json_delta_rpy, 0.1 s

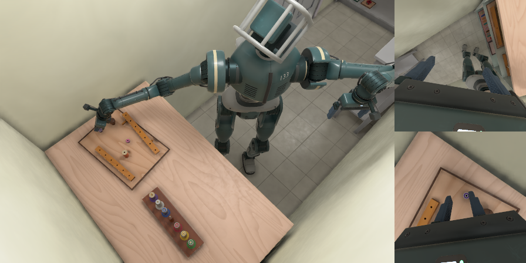R 104 -825 96, 0 -51 -86, -100 1 0, 38. L 289 279 455, 0 0 -100, 0 -100 0, 110. Base. Camera 828 -302 1421, -45 0 -89, 3 100 -1

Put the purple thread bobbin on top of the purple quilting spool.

{"right": {"position": {"x": -3.6, "y": -3.0, "z": -0.4}}}
